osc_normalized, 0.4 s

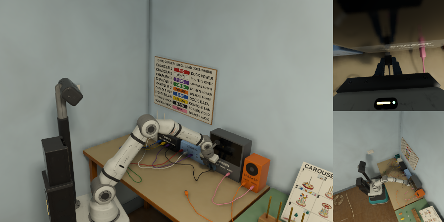R 729 -46 44, 42 11 -90, 26 -97 1, 20. Base. Camera -265 -1194 970, 46 81 -36, 87 -49 3

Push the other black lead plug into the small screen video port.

[0.054, 0.012, -0.003, 0.000, 0.000, 0.000, 0.82, 0.000, 0.000, 0.000]
